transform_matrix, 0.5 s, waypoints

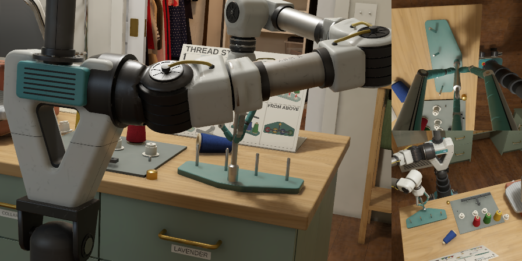R 417 -238 1026, 0 0 -100, -84 55 0, 9, tips 0 -10 199, 10 6 199, -9 5 200. Base. Camera -1018 -604 1414, 92 30 -25, 32 -94 6
matrix: -0.549 -0.836 0.000 0.417 -0.836 0.549 0.000 -0.238 0.000 0.000 -1.000 1.026; gripper: 0.009; thumb: 0.000 -0.010 0.199; index: 0.010 0.006 0.199; middle: -0.009 0.005 0.200
base: 0.000 0.000 0.000

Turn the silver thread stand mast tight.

matrix: -0.966 0.260 0.000 0.417 0.260 0.966 0.002 -0.238 0.001 0.002 -1.000 1.027; gripper: 0.000; thumb: 0.000 -0.001 0.195; index: -0.006 -0.001 0.193; middle: 0.004 -0.004 0.194
